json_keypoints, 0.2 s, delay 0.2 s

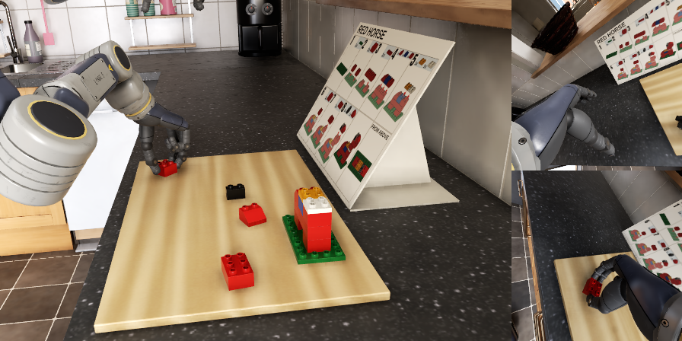R 450 -29 931, 0 0 -100, 88 48 0, 29, tips 15 24 124, 24 68 125, 6 68 125, -10 40 66, -22 39 60. L 536 148 1218, 0 0 -100, -100 0 0, 96, tips 15 12 123, 21 -106 124, 4 -106 125, -13 -107 122, -28 -104 102. Base. Camera 286 -906 1253, 35 86 -36, 92 -39 -3
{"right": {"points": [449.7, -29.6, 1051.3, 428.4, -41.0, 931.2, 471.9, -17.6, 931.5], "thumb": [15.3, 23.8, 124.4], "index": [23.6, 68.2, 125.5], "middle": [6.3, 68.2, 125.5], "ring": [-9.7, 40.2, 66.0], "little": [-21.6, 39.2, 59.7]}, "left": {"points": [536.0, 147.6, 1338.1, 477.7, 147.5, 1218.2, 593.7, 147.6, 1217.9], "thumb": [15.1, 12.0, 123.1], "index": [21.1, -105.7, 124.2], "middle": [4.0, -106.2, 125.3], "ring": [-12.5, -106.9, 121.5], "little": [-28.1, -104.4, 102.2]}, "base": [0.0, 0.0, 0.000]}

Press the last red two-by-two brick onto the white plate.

{"right": {"points": [451.9, -35.7, 1064.1, 438.4, -42.8, 944.1, 466.0, -28.2, 944.2], "thumb": [18.0, 54.9, 113.5], "index": [21.7, 54.7, 121.4], "middle": [5.3, 54.8, 119.5], "ring": [-9.7, 40.2, 63.0], "little": [-20.5, 39.2, 57.7]}, "left": {"points": [536.1, 147.5, 1338.0, 477.7, 147.6, 1218.2, 593.7, 147.7, 1217.8]}, "base": [-0.1, -0.1, 0.000]}
